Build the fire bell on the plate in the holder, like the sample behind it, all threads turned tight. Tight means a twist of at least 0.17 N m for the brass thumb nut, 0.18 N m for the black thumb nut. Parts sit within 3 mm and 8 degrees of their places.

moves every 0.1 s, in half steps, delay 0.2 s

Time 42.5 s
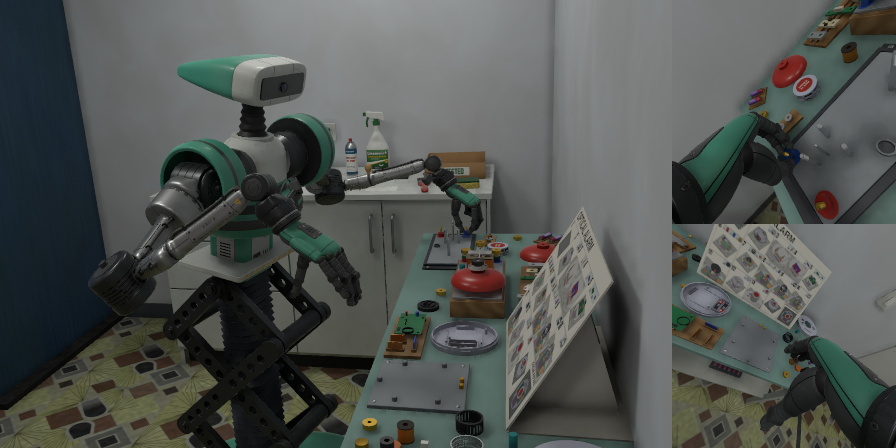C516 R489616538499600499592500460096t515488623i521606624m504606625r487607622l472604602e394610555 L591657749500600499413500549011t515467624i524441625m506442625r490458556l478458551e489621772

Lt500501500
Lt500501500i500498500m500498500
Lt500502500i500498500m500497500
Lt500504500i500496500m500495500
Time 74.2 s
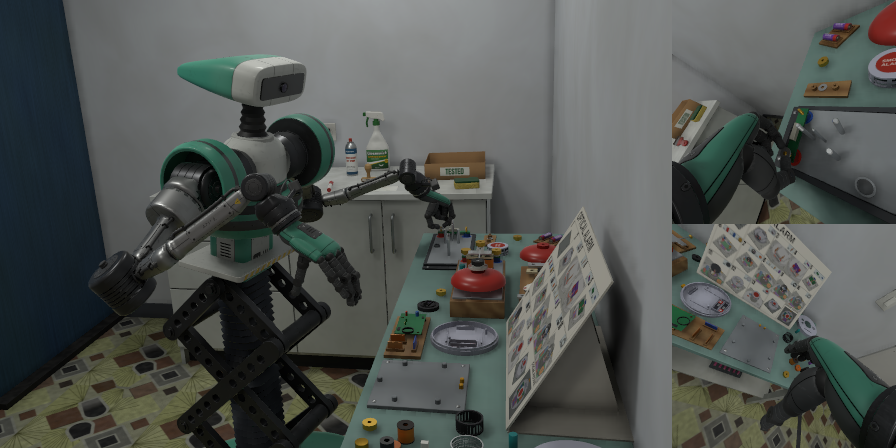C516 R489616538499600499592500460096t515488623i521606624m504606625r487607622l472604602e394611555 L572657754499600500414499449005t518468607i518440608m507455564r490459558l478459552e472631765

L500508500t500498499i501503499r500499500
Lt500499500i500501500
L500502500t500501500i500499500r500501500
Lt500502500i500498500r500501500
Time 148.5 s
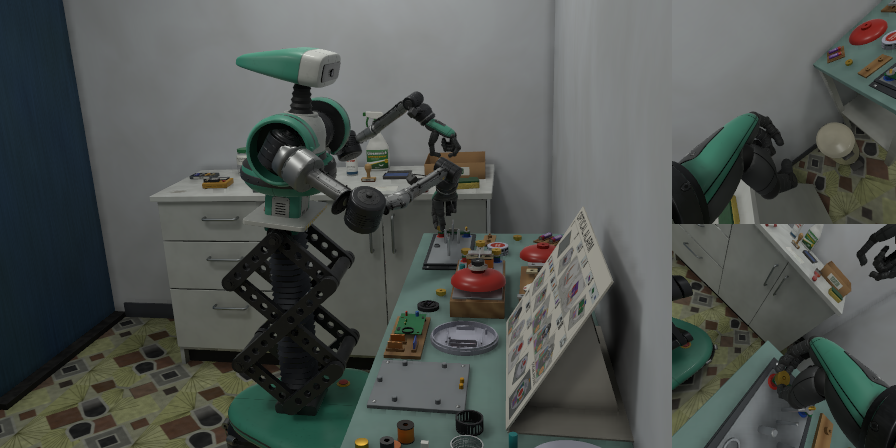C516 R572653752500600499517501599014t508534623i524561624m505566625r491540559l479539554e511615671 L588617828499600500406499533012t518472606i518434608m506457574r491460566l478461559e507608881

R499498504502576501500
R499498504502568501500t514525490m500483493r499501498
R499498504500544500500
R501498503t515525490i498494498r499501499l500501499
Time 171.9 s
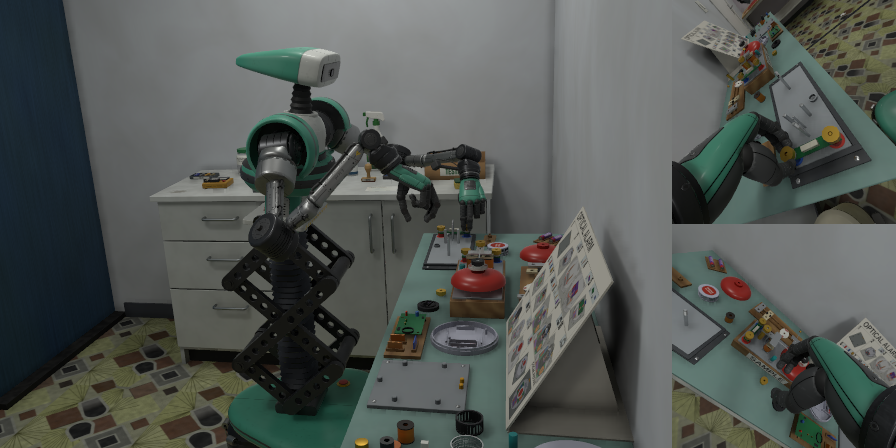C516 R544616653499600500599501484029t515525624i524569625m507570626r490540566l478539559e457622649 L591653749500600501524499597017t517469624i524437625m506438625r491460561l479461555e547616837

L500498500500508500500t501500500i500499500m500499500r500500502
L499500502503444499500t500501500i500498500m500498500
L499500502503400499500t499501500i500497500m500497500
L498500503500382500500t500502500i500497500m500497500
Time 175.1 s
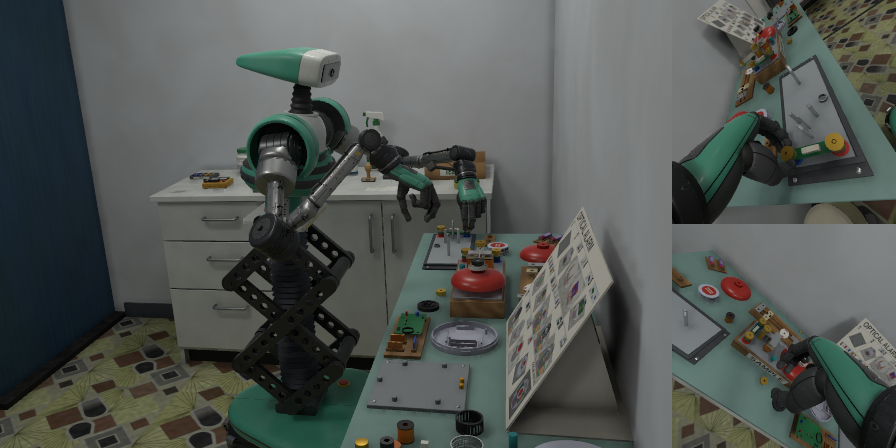C516 R544616653499600500599501484029t515525624i524569625m507570626r490540566l478539559e457622649 L591653749500600501517499599018t516469624i523435625m506437625r490460561l479460555e547616836

L498498499497552501500t499490497i499505499l500500498
Lr500499498l500499498
L499498502501502498500t500488497i500505499m500504499r500499498l500499498
hold
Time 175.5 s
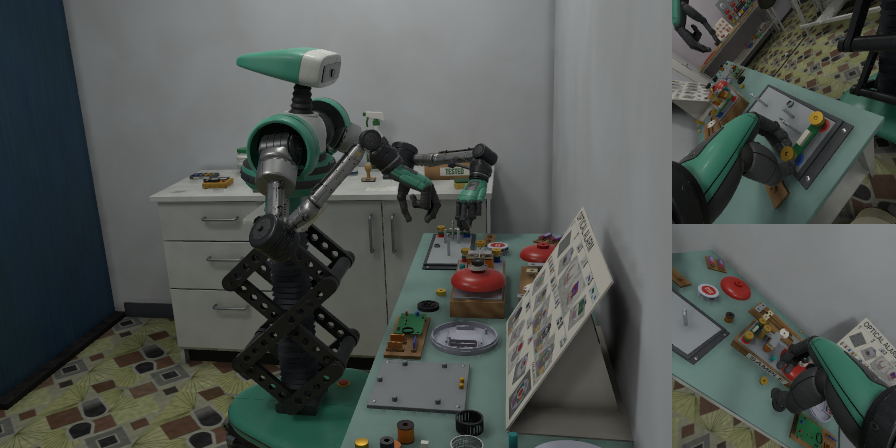C516 R544616653499600500599501484029t515525624i524569625m507570626r490540566l478539559e457622649 L591653749499600500558500582017t515469624i523435625m506438625r490460558l479460553e552613826

hold
L498500499500502500500t500494498i499502499m500503499
L498500499500496500500t500500499i499500500m500500499r500500501l500500501
L498500499500454500500t500501500i499499500m500499500
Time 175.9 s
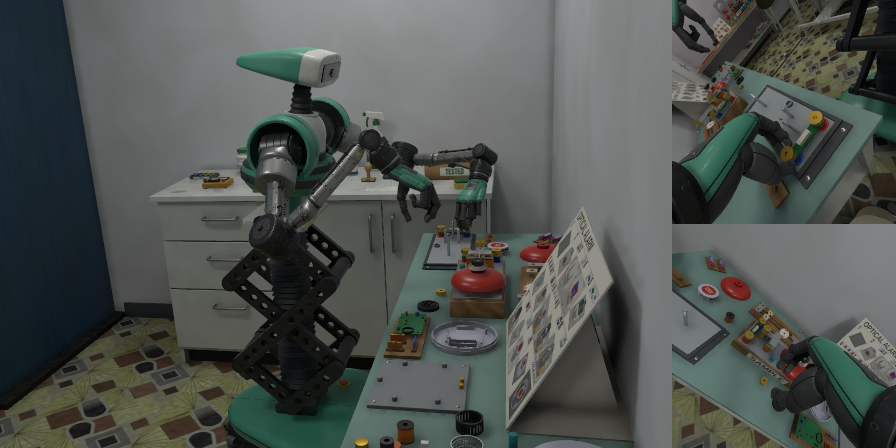C516 R544616653499600500599501484029t515525624i524569625m507570626r490540566l478539559e457622649 L591653749500600500559500581017t515469624i524436625m506437625r490459557l478459552e552613826

L499500502500408500500t500501500i500498500m500498500
L498500503500384500500t500501500i500497500m500497500
L497498501500380500500i501501500m500502500r500500508l501502507
L497498498498382499500i500504500m500500501
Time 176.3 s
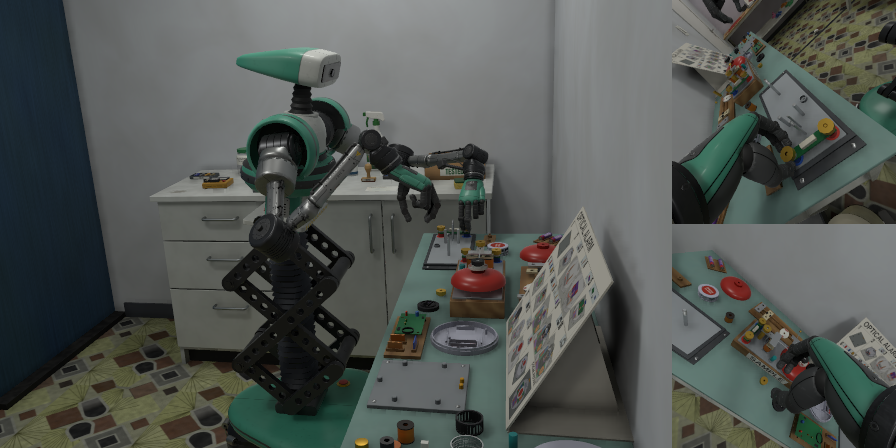C516 R544616653499600500599501484029t515525624i524569625m507570626r490540566l478539559e457622649 L591654749500600501511499599022t514471624i523434625m506435625r490459558l478459552e547617837

L497498498498386499500i500504500m500499500
L498498499498416499500i500504500
Li500499500m500502499
L502502501501526498500t501494499i500502499m500505499r500500499l500500499
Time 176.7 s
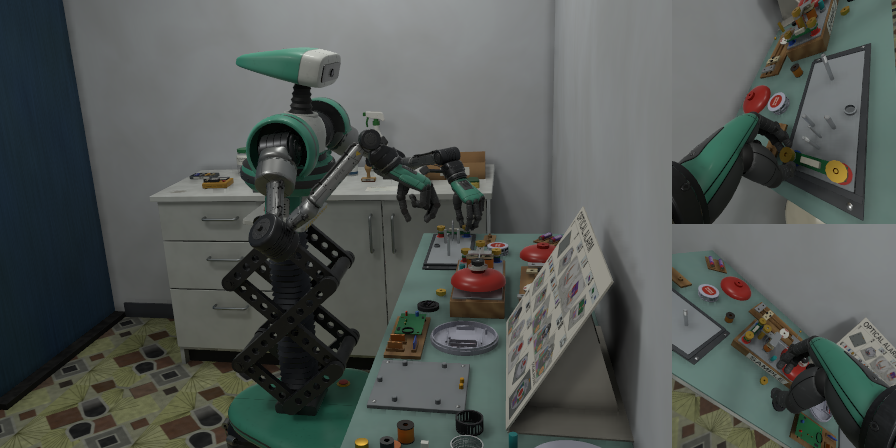C516 R544616653499600500599501484029t515525624i524569625m507570626r490540566l478539559e457622649 L591653749499600501445499584021t515472624i524437625m506435625r491460565l479461559e542620844

L502502501503580499500t501492498i499503499m500506499r500500497l500500497
L503500502500610500500t500495499i500502499m500503499
L502500501499618502500t499495499i499502499m500503499r499500497l501500497
L503500499499622502500t499493498i500503499m500504499r499500497l501499497
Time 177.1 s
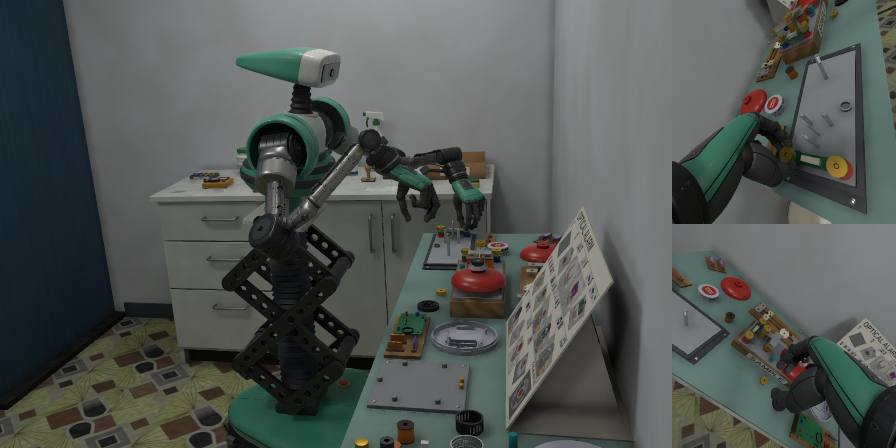C516 R544616653499600500599500484029t515525624i524569625m507570626r490540566l478539559e457622649 L591653749500600502478498597018t516470624i524437625m506437625r491460563l479461557e544618842

L503500499499624502500t499492498i499504499l501500498
L501498498497596501500t499496499i500502499m500502499r501500500l500500499
L501498498497552501500t500501500i500499500m500499500r501500502l500500502
L500500500500488500500l500500502
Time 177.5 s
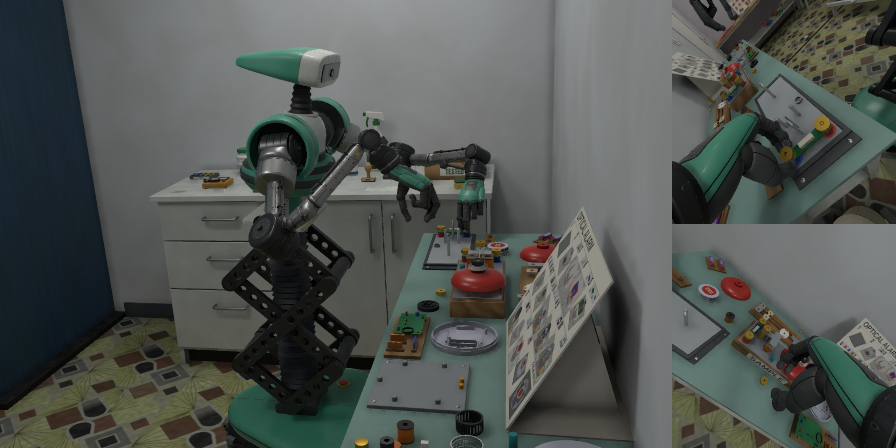C516 R544616653499600500599501484029t515525624i524569625m507570626r490540566l478539559e457622649 L591653749500600501548499588018t517470624i524437625m506437625r490460561l479461554e550614831

L500500500500428500500t499502500i500498500m500498500
L499500502500392500500t499502500i500497500m500497500
L499498502500382500500i500498500
L496498499500382500500t499496501i500503501m500504501r499500504l500500503e462524557
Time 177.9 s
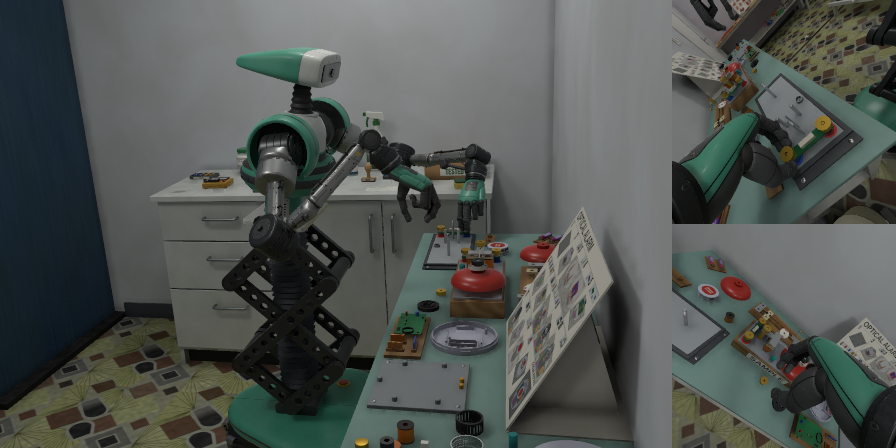C516 R544616653499600500599501484029t515525624i524569625m507570626r490540566l478539559e457622649 L591654749500600501529499596022t516472624i524435625m506435625r491460563l479461556e550614831

L497498498498382499500i500503501m500504501e464536529
L498498499498400499500t499495500i500504500m500505500
L500498500498442499500t500498499i500501500m500502499
L500498500500498500500t501493498i499503499m500505498r500500499
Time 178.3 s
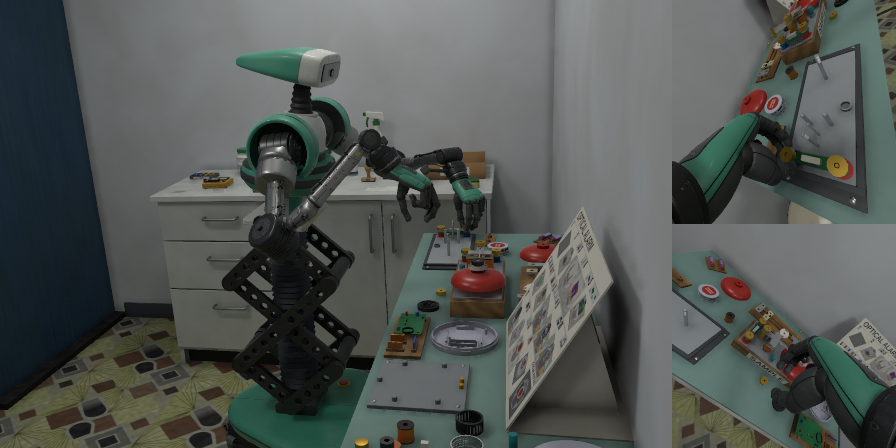C516 R544616653499600500599501484029t515525624i524569625m507570626r490540566l478539559e457622649 L591653749500600501451499587020t515471625i524436626m506436626r490460566l479461559e542620843

L500500500502560501500t502488496i499505498m500506497r500500497l500500498
L502500501502600501500t502486496i499507498m500507497l501500497
L502500501500620500500r500500497
L500500500497624501500r500500497l501499497
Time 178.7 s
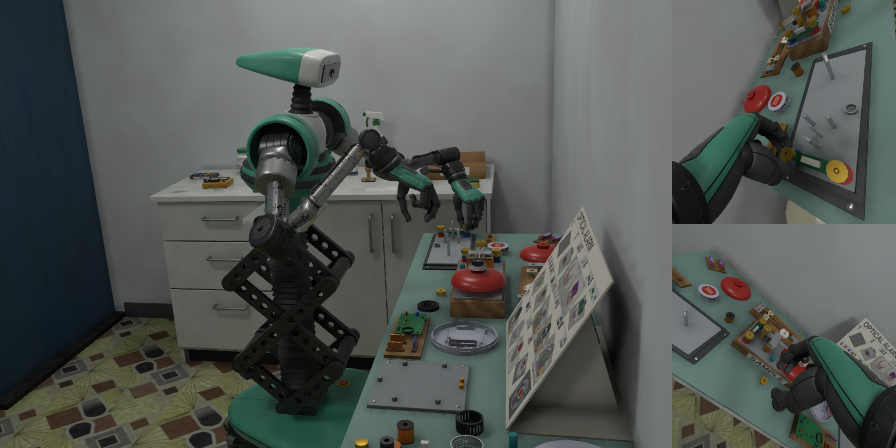C516 R544616653499600500599501484029t515525624i524569625m507570626r490540566l478539559e457622649 L591654749499600502470498595017t516469624i524437625m506437625r490460564l479461558e543619842

L500500500499626502500r500500497
L501498498499608502500t500493498i499504499m500504499r500500499l500500499
L498498499500566500500t500499500i500501500m500501500r500500501l500501501
L498498499500508500500t500501500i500499500m500499500r500500502
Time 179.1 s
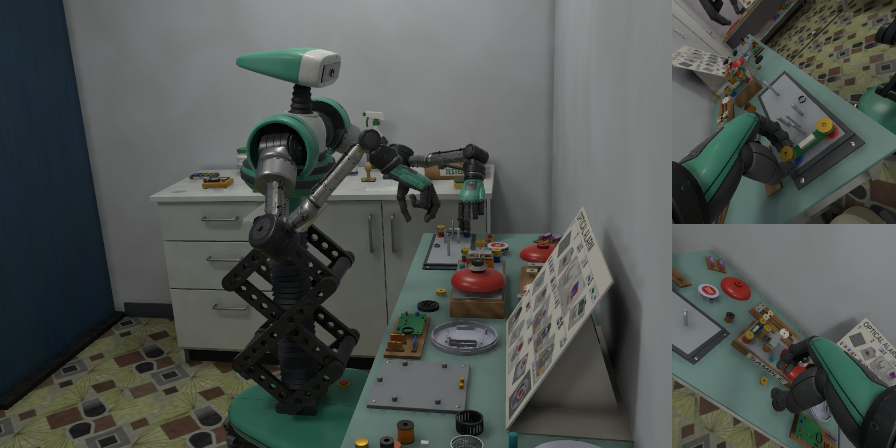C516 R544616653499600500599501484029t515525624i524569625m507570626r490540566l478539559e457622649 L591653749499600501550500586017t517469624i524437625m506437625r490460561l479460555e551614828

L499500502501442498500t499501500i500498500m500498500
L499500504501398498500t500501500i500497500m500497500l500500501
L498498503498382499500t500502500i500497500m500497500
L497498501498380499500t499495500i499505500m500505500r500500503l500500503
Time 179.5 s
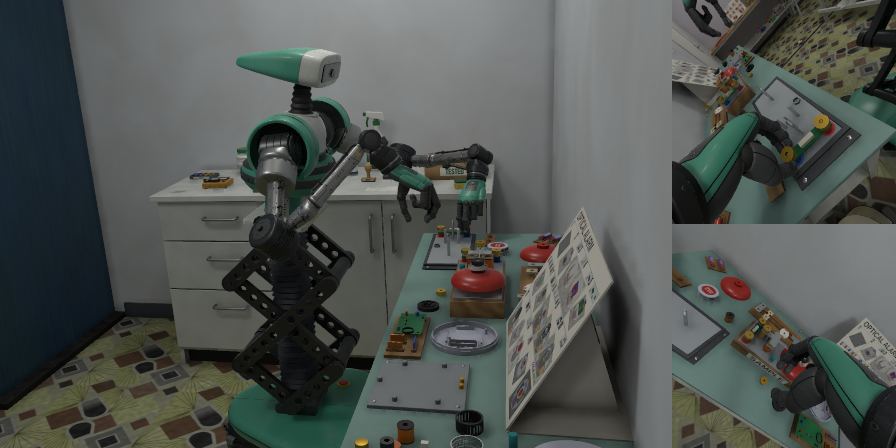C516 R544616653499600500599501484029t515525624i524569625m507570626r490540566l478539559e457622649 L591654749500600501536499593021t516471625i524435626m506436625r490460563l479461556e550615829

L498500499498382499500
L499498497498392499500i500503500m500501500
L500498500498428499500t500496498i499502499m500502498
L500500500498478499500t502490496i499503498m500504497r500500498l501499498
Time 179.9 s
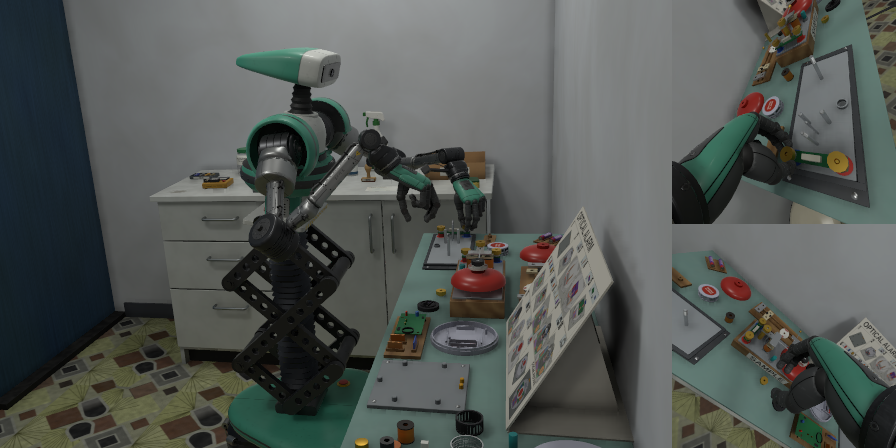C516 R544616653499600500599501484029t515525624i524569625m507570626r490540566l478539559e457622649 L591653749500600501456499590019t515470625i524436626m507437626r490460565l478461559e543619843

L500500500500542500500t503486496i499506498m499506497r500500497
L502500501502590501500t503487496l501500497
L502498501500614500500r500500497l500500498
L501498498499620502500t500489497i499507498r500500497l500500498
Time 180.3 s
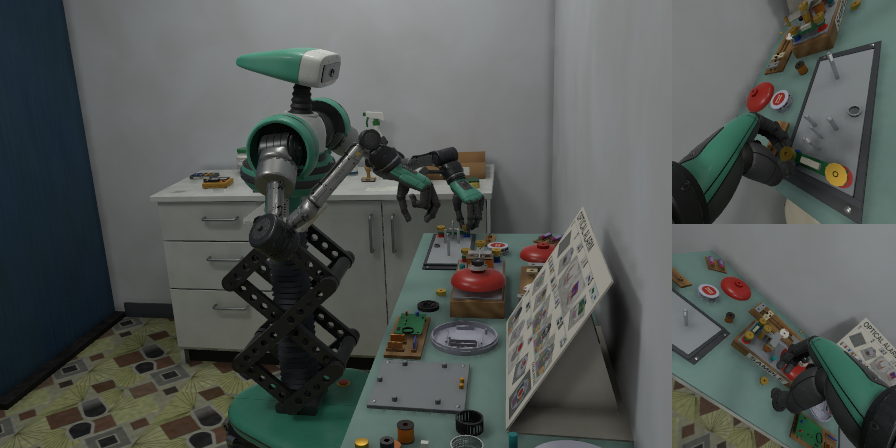C516 R544616653499600500599501484029t515525624i524569625m507570626r490540566l478539559e457622649 L591654749500600501464499593016t517468624i524436625m506437625r490460563l479460557e543619843

L501498498499622502500l500500498
L499498497499618502500t499489497r500500497l501499498
L499498497498582499500
L498498499498536499500m501504499r500499497l500499498
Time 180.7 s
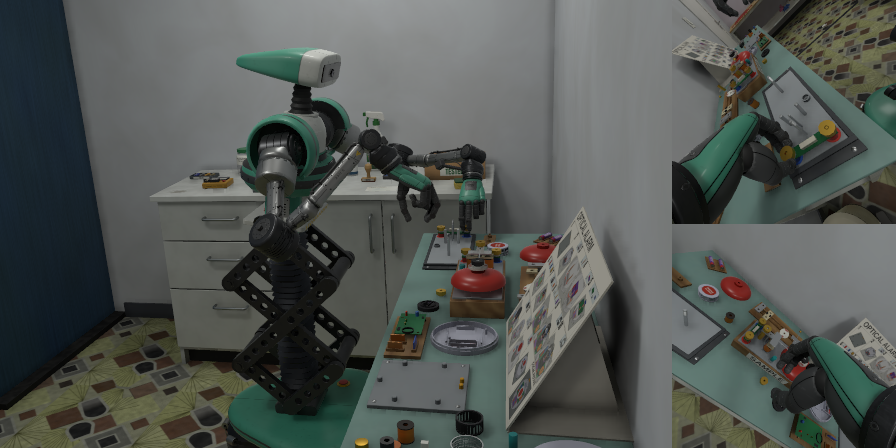C516 R544616653499600500599501484029t515525624i524569625m507570626r490540566l478539559e457622649 L591654749500600501535499593016t517468624i524436625m505437625r490460561l479460555e548615835

hold
hold
L498498499502502501500t499490497i499505499m500503499l500499499
L498498499502496501500t500496499i500502499m500501499l500499500
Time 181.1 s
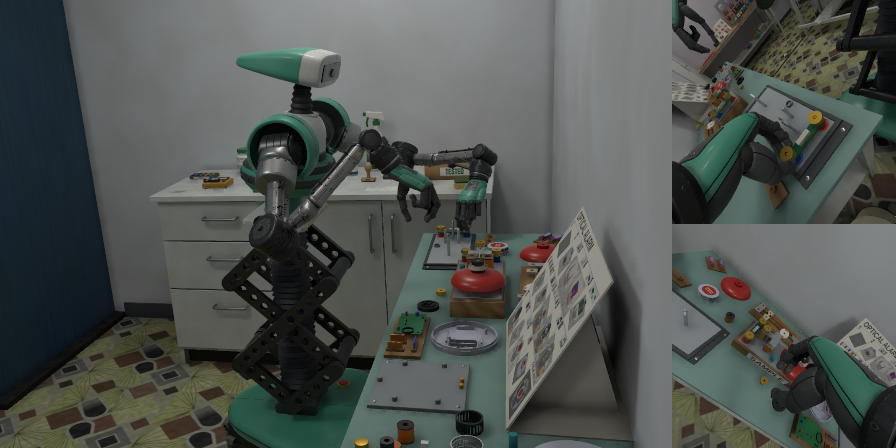C516 R544616653499600500599501484029t515525624i524569625m507570626r490540566l478539559e457622649 L591654749500600500558500581017t516468624i524437625m506437625r490459557l479459552e552613826

L498498499501454498500t500501500i500499500m500499500r500500501l500500501
L497500501501408498500l500501501
L497500501500384500500t501501500i500498500m500498500
L497500501498380499500t500499500i499500500m500502500r500501508l501502507
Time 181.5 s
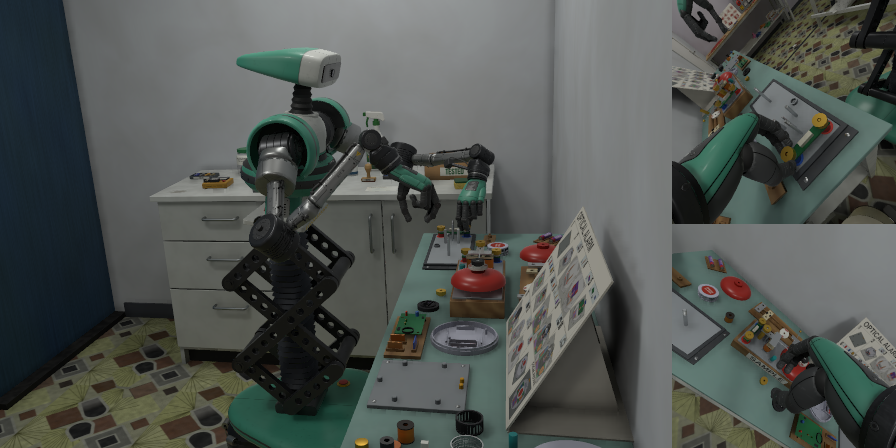C516 R544616653499600500599501484029t515525624i524569625m507570626r490540566l478539560e457622649 L591654749500600501532499595020t515471625i524436625m506437625r490459558l478459553e549615833

L498498499498382499500t500496499i499501500m500501500
L498498499498386499500t500492498i499504499m500504499r500500505l500501504
L500498500498416499500t501487497i499506499m500505498r500499498l500499498
Lt503486496i499506498m500506497r500500497l501500497
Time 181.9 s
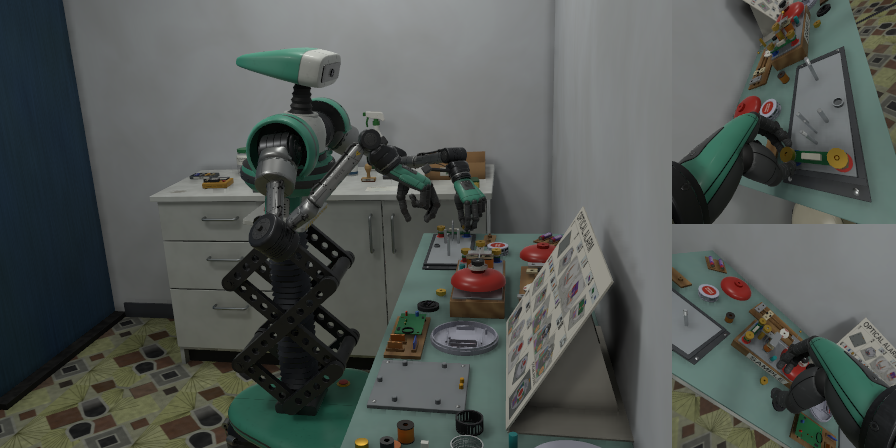C516 R544616653499600500599501484029t515525624i524569625m507570626r490540566l478539559e457622649 L591654749499600501461499592020t515470624i524435625m506436625r491460565l479461559e544618843

L500500500501524498500m500506498r500500497l501499497
L500500500501580498500i499506498r499500497l501500498
L500500500500610500500l500500498
L501500498499618502500r500500497l500500498
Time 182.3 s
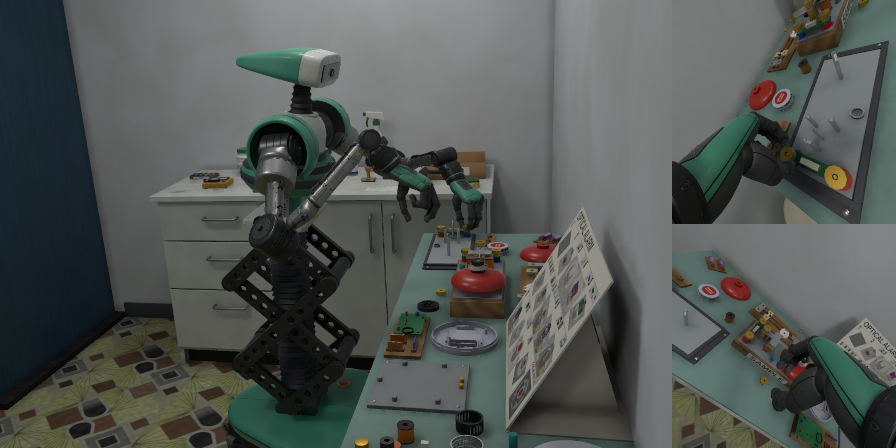C516 R544616653499600500599501484029t515525624i524569625m507570626r490540566l478539559e457622649 L591654749500600501459499591017t516468624i523436625m506437625r490460561l479460555e543618844

L501498498500620500500
L499498497500622500500t500489497l500500498
L498498499499596502500t500494498i500503499m500502499l500500499
L498498499499552502500t499500500i500499500m500499500r499500501l500500501
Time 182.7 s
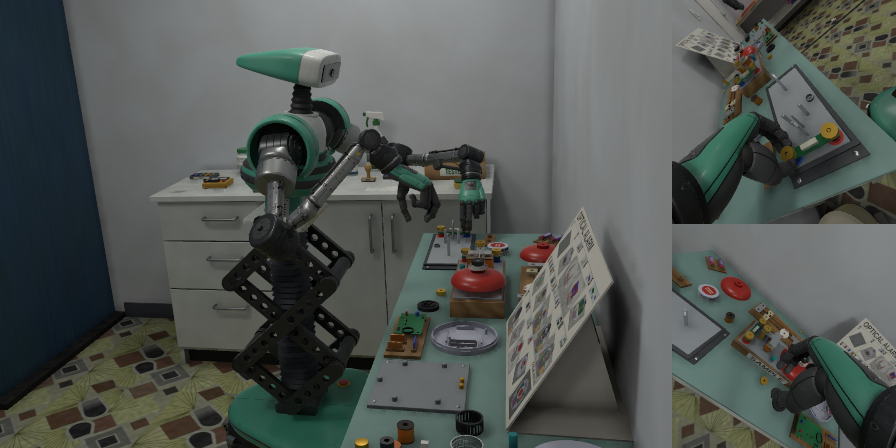C516 R544616653499600500599501484029t515525624i524569625m507570626r490540566l478539559e457622649 L592654749500600501540499592017t516469624i523436625m506438625r491460559l479460553e550614832

L497498501500486500500t500501500
L499500502501426498500i500498500m500498500r500500501
L498500503501390498500t500501499i500497500m500497500
L498500503498380499500t501502500i500496500m500496500
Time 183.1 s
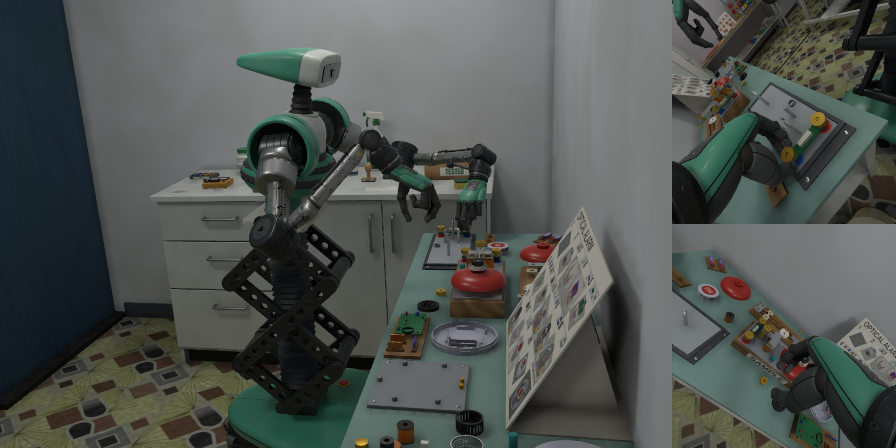C516 R544616653499600500599501484029t515525624i524569625m507570626r490540566l478539559e457622649 L591654749499600501539499592021t515471625i523435625m506437625r490460560l478460554e550614831

L497498501498380499500t499500500i500504500m500499500r500500506l500501506e460530557
L498498499498382499500t499501500i500504500
L499498497498402499500t499500500m500499500e475530505
L501498498499442497500i500504500m500499500
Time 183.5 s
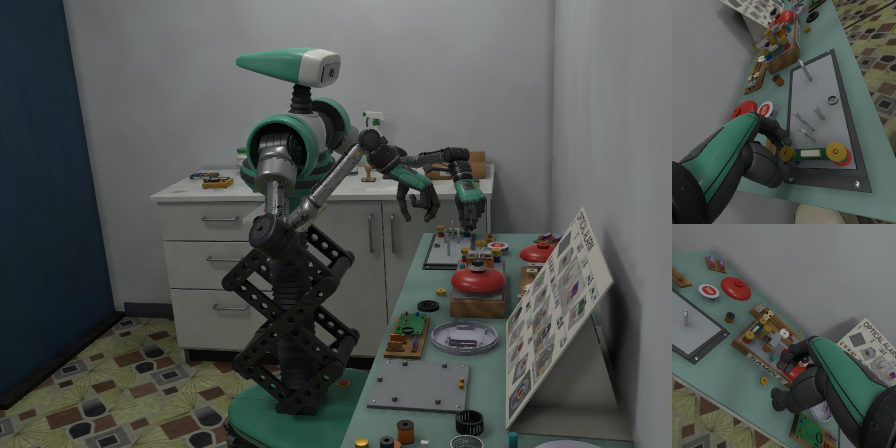C516 R544616653499600500599501484029t515525624i524569625m507570626r490540566l478539559e457622649 L591654749499600501469499595023t516472624i524434625m507434625r490460563l478461557e544618842

L500500500501498498500i500504500
L501500503501560498500i500504500
L502500504500600500500t500496499i500500499m500502499l501500499
L503500502500616500500t501491498i499503499m500504499r500500498l501500497
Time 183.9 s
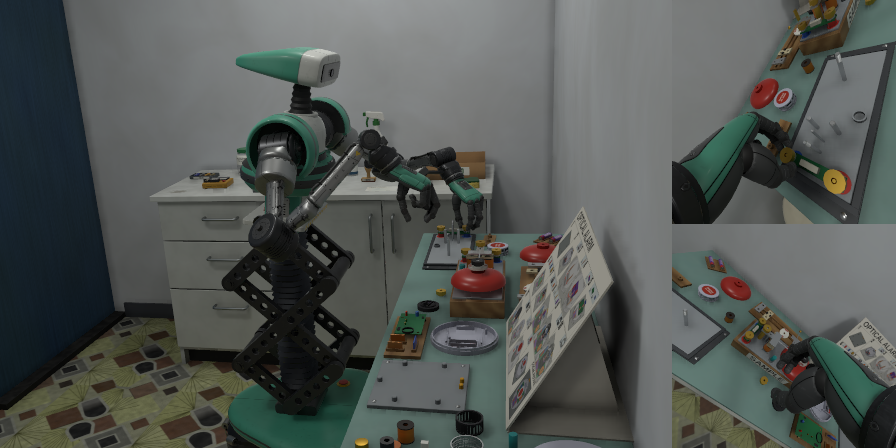C516 R544616653499600500599501484029t515525624i524569625m507570626r490540566l478539559e457622649 L591654749500600501452499588023t515473624i524438626m507433625r490460566l478461560e542621843

L500500500500620500500t501487497i499506498m500505499r500500497
L501498498499622502500t501490497r500500497l501500497
L501498498499610502500t500494499i499505499m500502500r500500499l500500499
L499498497497570501500t500499500i500501500m500500499r500500501l500500501
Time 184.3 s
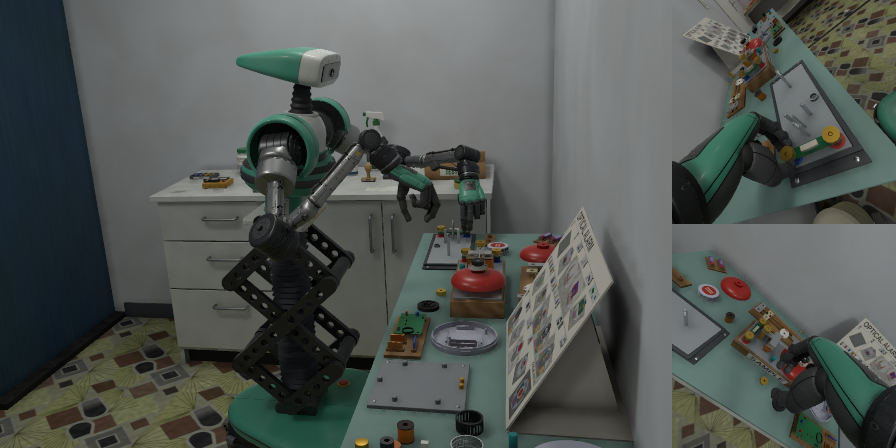C516 R544616653499600500599501484029t515525624i524569625m507570626r490540566l478539559e457622649 L591654749500600501531499595018t515468623i524436626m507436624r490460563l479461557e549615833

L498498499500516500500t500501500i500499500m500498500r500500502
L499498502501448498500t500502500i500498500m500497500
L501500503501402498500i500497500m500497501
L498500503500382500500m500499500
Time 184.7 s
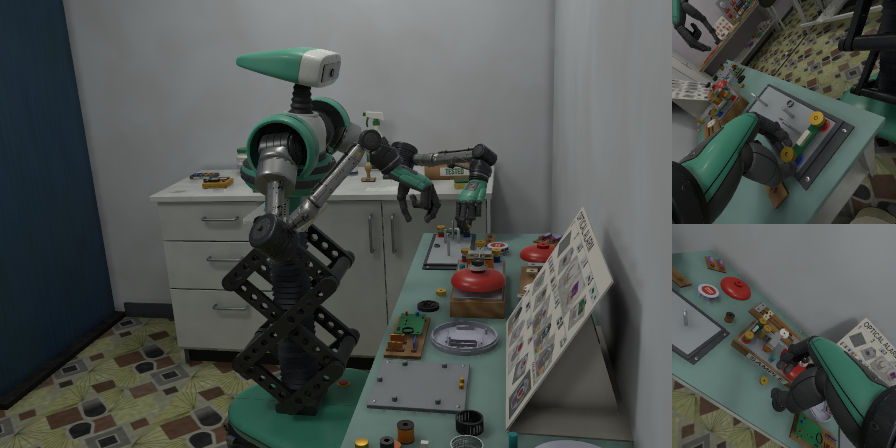C516 R544616653499600500599501484029t515525624i524569625m507570626r490540566l478539559e457622649 L591654749500600501546499589022t516471624i524435626m507435624r490460564l479461558e550614829

L497498501498380499500t499497501i500505500m500502501r500500502l500500502
L498498499498380499500t499496501i500507500m500503501
L498498499498388499500t499496500i500502499m500504500
L500498500498426499500t500499499m500505500
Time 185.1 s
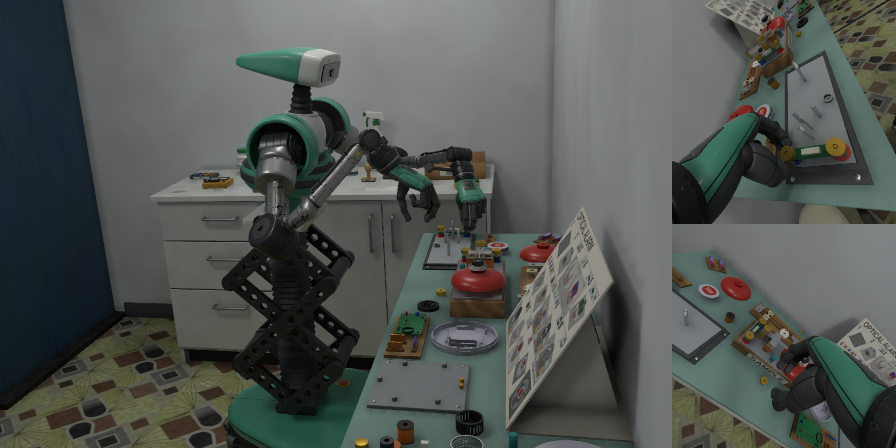C516 R544616653499600500599501484029t515525624i524569625m507570626r490540566l478539559e457622649 L591654749500600502466498594020t515470625i524436626m507435625r490460566l479461559e543619843

L500498500498474499500t502494499i499505499m500501500
L498500499500538500500t503490498i499508499m500503499r500499498l500499498
L500500500502586501500t503487497i499508499m499503498r500500497l501500497
L500500500502612501500l501500497
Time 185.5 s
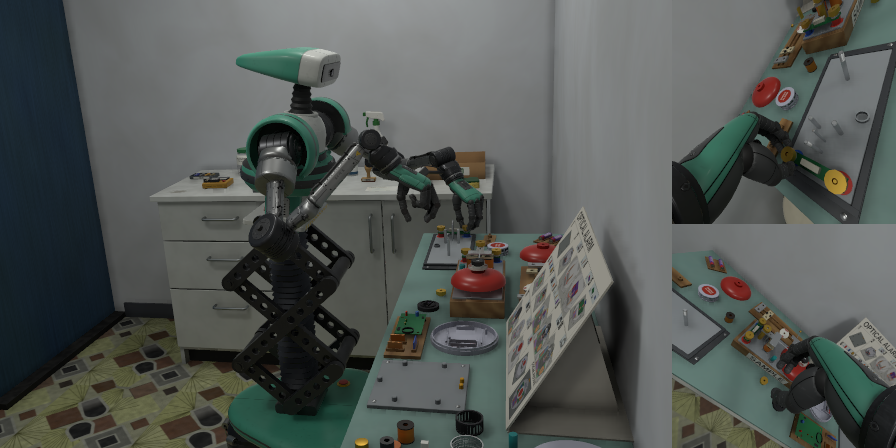C516 R544616653499600500599501484029t515525624i524569625m507570626r490540566l478539559e457622649 L591654749500600501446499584018t514470625i524437626m507437626r490460566l479461559e542620844

L500500500499618502500t502488496i498509497m500504498r500500497l501500497
L500500500499622502500t502487496i498510497r500500497
L498500499500620500500t502486496m500505498r500500497l500500498
L498498499498586499500r500500497l500500498
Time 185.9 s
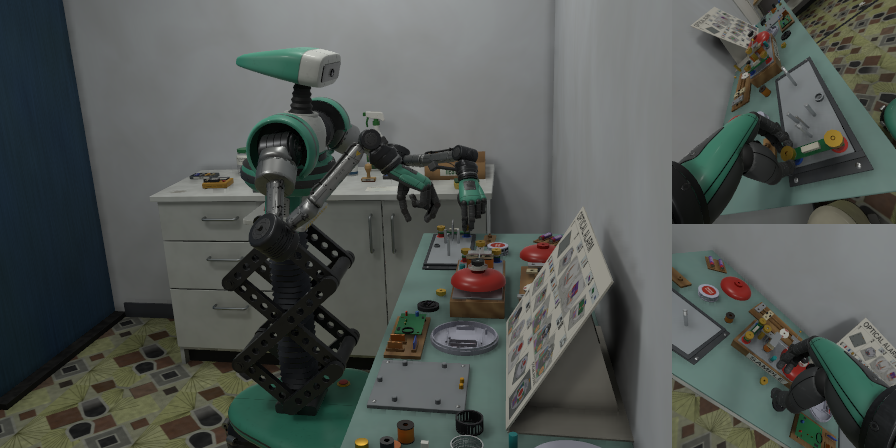C516 R544616653499600500599501484029t515525624i524569625m507570626r490540566l478539559e457622649 L591654749500600501513499599017t515468624i524437626m506437625r491460562l479461556e546616839

L498498499498540499500l500500498
Lt502487496m500502499r500500497l500499498
L499498502500500500500t501489497i499508498r499499498l500499498
Lt502488496
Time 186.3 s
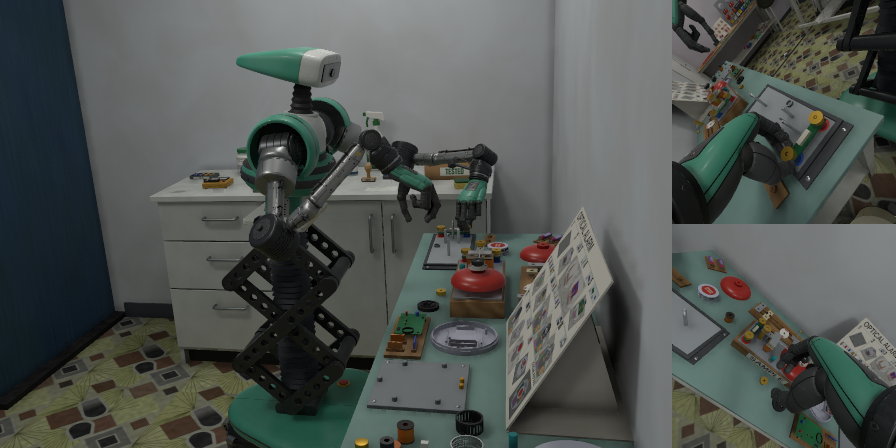C516 R544616653499600500599501484029t515525624i524569625m507570626r490540566l478539559e457622649 L591654749500600500558500581016t514469625i524437626m506438625r491460559l479460553e552612826

Lt502488497r500499499
L499500502500500500500t501495499i499503499m500501500
L497500501t500501500i500499500m500499500r501501501l500500501
L497500501501464498500t500501500r500501501
L500500500503416499500t500501500i500498500m500498500
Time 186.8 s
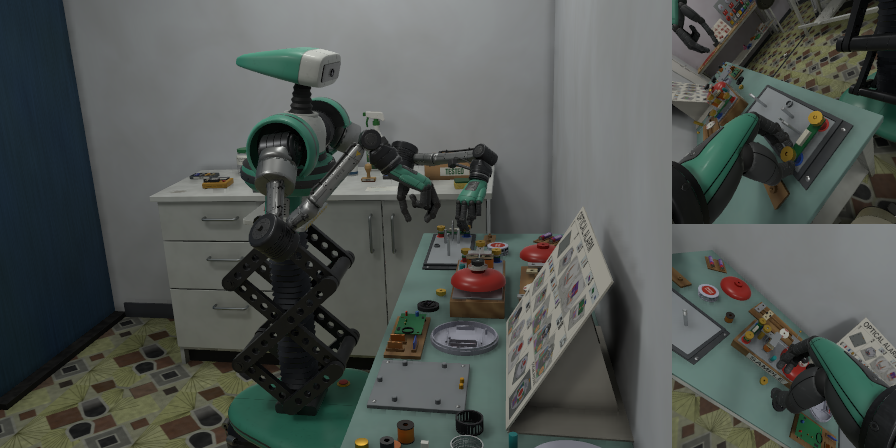C516 R544616653499600500599501484029t515525624i524569625m507570626r490540566l478539559e457622649 L591654749500600500558500581018t514470625i524437626m506437625r491459557l479460552e552612826

L499500502500386500500t501501500i500497500m500497500
L499498502498380499500t502498499i500502499m500499500r500500504l501501504
L497498501498382499500t502494499i500505499m500501500r500500508l501501507e460530553
L497498498498382499500t502489498i499508498m500504499r500499505l500501504e464538522
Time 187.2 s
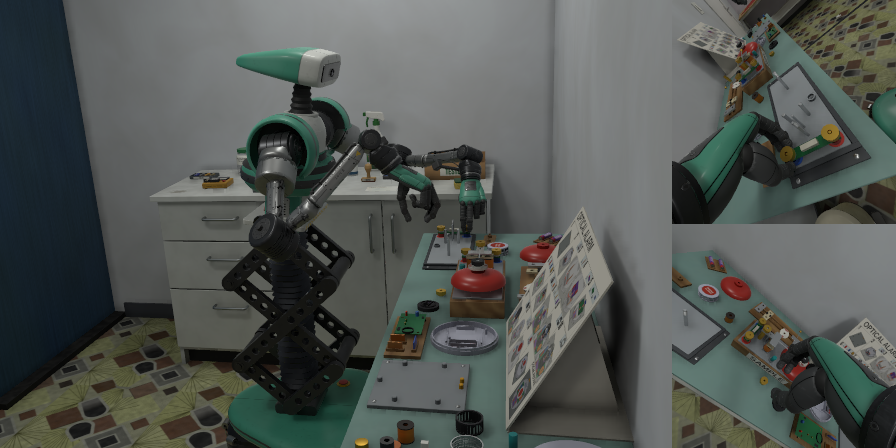C516 R544616653499600500599501484029t515525624i524569625m507570626r490540566l478539560e457622649 L591654749499600502505499600022t514472625i524434626m506435625r490460558l478460553e547616836

L499498497498408499500t502486496i498509498m500506498r499499499l500499499
L501498498498450499500m500507498l500500497
L502498501500512500500t502487496i499506498l501499498
L502498501500570500500r500500497l501499498
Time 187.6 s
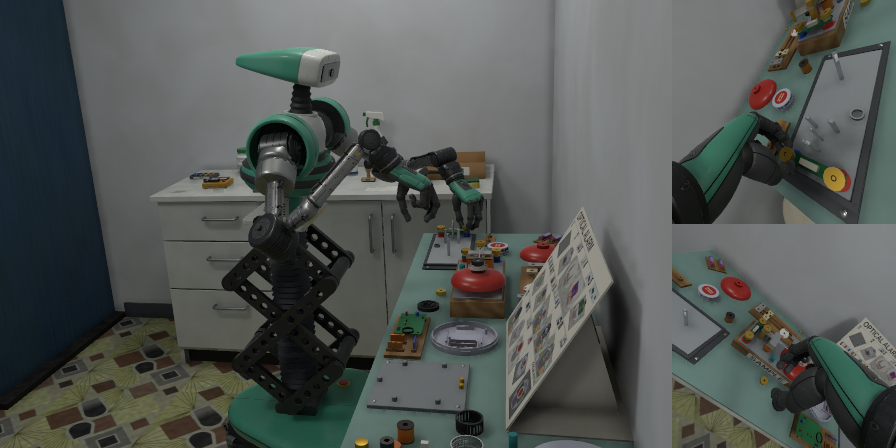C516 R544616653499600500599501484029t515525624i524569625m507570626r490540566l478539559e457622649 L591654749499600501439499580017t515469624i524438625m506436625r490459563l479460557e541622843

L503498502500608500500t501491498i499504499m500504499l500499498
L503498499500622500500t500490497i499505498m500504498r500499497l500500498
L503498499500624500500t499489497i499507498m500505498r500499497l500500498
L501498498497626501500t499487496l500499498
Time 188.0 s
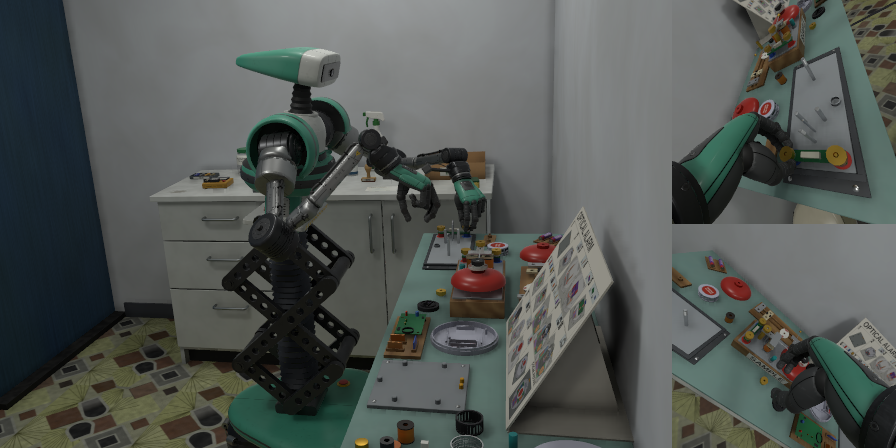C516 R544616653499600500599500484029t515525624i524569625m507570626r490540566l478539559e457622649 L591654749500600502495498600017t516469624i524437626m506436625r490459559l479459554e545618840

L501498498497602501500t499493498i499504499m500503499r500500499l500500499
L501498498499558502500t501500500i499500500m500500501r500501502l500500501
L501498498500496500500t500501500i500499500m500499500
L500498500500434500500t500502500i500498500m500498500
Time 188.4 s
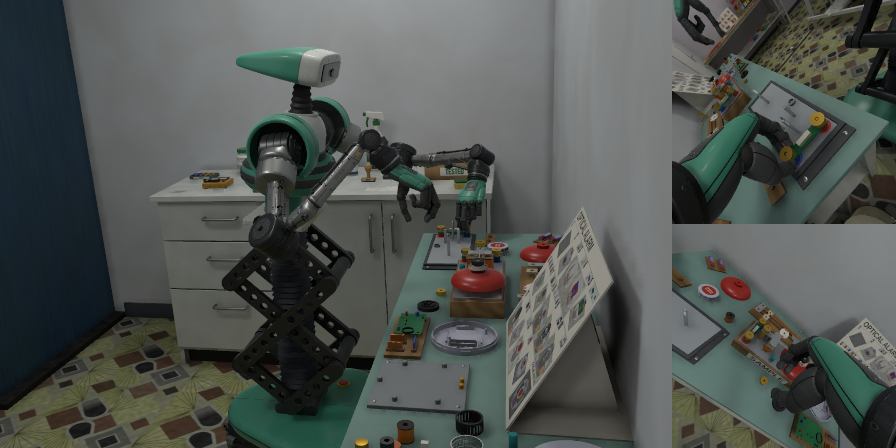C516 R544616653499600500599501484029t515525624i524569625m507570626r490540566l478539559e457622649 L591654749500600501558499582018t517469624i524437626m506436625r490459558l478459552e551613826

L499500502500394500500t499502500i500498500m500497500
L498500503500380500500t500502500i500497500m500497500
L497498501497380501500t498495500i499502500m500505500r500500507l501502506
L497498498497382501500i500502500m500505500
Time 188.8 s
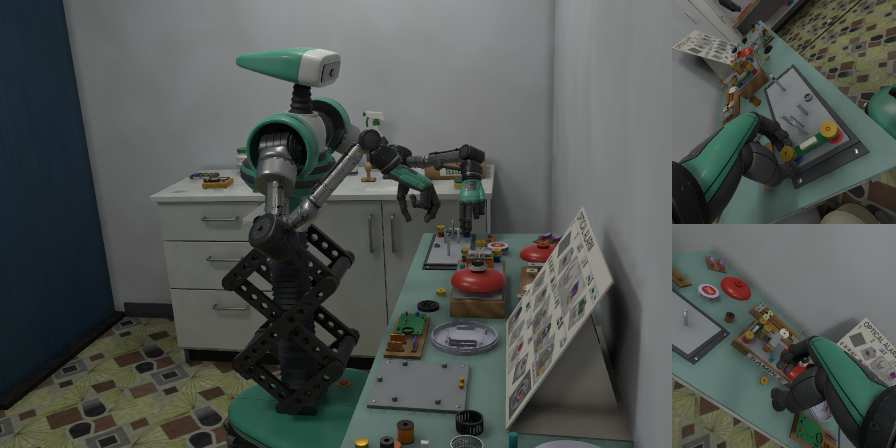C516 R544616653499600500599501484029t515525624i524569625m507570626r490540566l478539560e457622649 L591654749500600501511499599023t517472625i524434626m506434625r490460559l478459553e547617835

L497498498497398501500i500501500m500505500
L498498499500438500500t501497499i500503499m500501499
L498500499500492500500t503492497i499505498m500503498r500500499l500500499
L500502500502554501500t504488496i499506498m499505497r500500497l500500497
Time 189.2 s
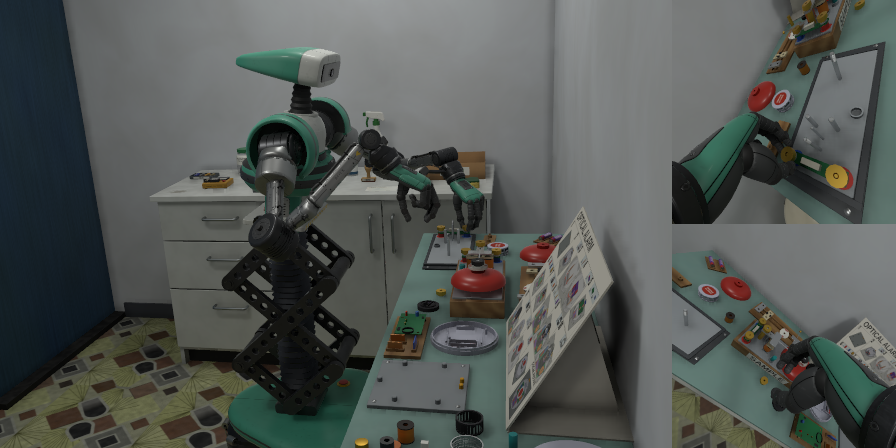C516 R544616653499600500599501484029t515525624i524569625m507570626r490540566l478539559e457622649 L591653749500600500441500580019t514470625i524435626m507437626r490460566l479461559e541621844

L500500500502598501500l501500497
L500500500500616500500t502488497i499506499r500500497
L501500498500618500500t501488497r500500497l501499498
L501500498500622500500t500488497l500500498
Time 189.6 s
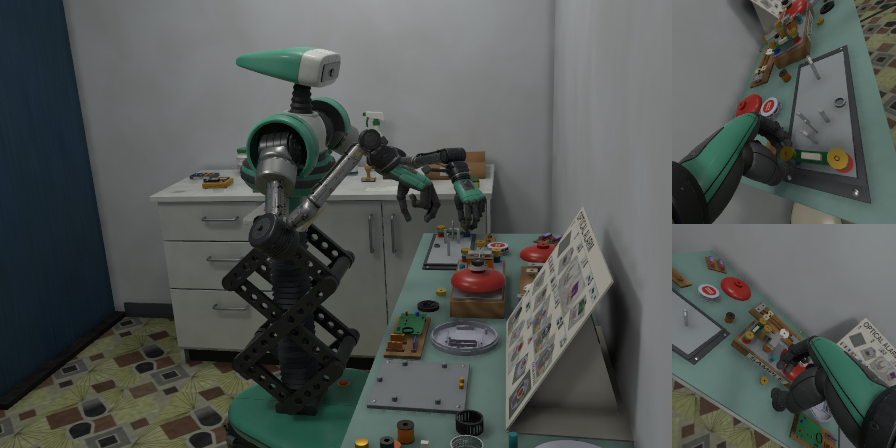C516 R544616653499600500599501484029t515525624i524569625m507570626r490540566l478539560e457622649 L591654749500600501488499599016t517468624i524436625m505438624r490460563l479461556e545617841

L499498497499614502500t500492498i499505499m500503500
L498498499497574501500t500498500i500502500m500501500r500500501l500500501
L498498499500522500500t500501500i500499500m500499500l500500502
L499500502501456498500i500498500m500498500
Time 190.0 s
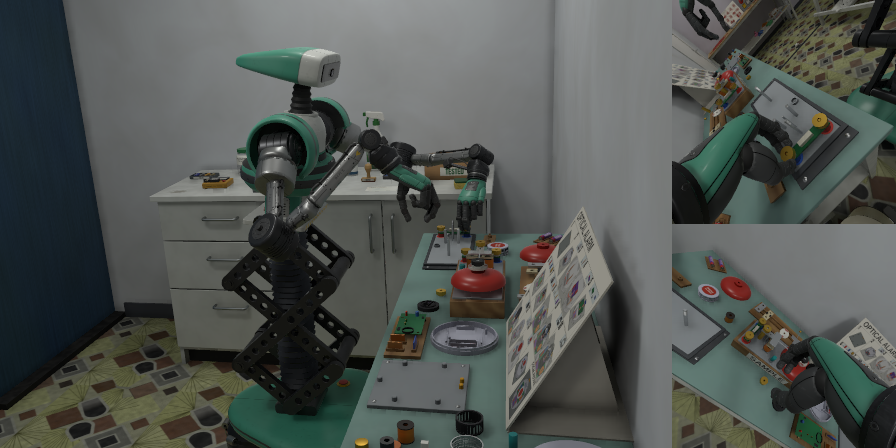C516 R544616653499600500599501484029t515525624i524569625m507570626r490540566l478539559e457622649 L592654749499600500557500582017t517469625i524436626m505438625r490460561l479461555e552613826

L498500503501406498500t499501499i500497499m500497499
L498500503500382500500t500501500i500497500m500497500
L497500501500380500500t499499500i500504500m501502501r500500504l500500503
L498500499498380499500t499500500m501503501
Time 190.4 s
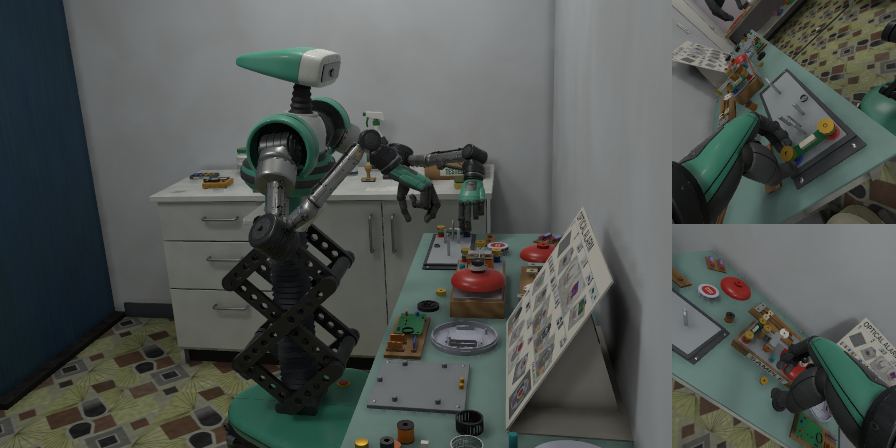C516 R544616653499600500599501484029t515525624i524569625m507570626r490540566l478539559e457622649 L591654749500600501509499600022t516471624i524433625m505435624r490460562l479461556e547617838

L498498499498386499500i500506500m501499501
L498498499498420499500t499497499i499502499m500501499
L500498500498468499500t500492498i499504498m500503498r500500499l500500499
L500500500500532500500t501487497i499505498m500506498r500500497l501500497
